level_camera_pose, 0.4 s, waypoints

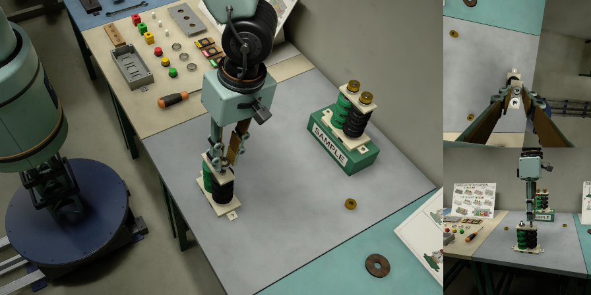R 10 770 539, -12 99 -7, -86 -13 -48, 30. Camera 970, 0 81 59, 100 0 0
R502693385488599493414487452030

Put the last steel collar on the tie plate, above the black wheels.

R502698384488599493413487452022
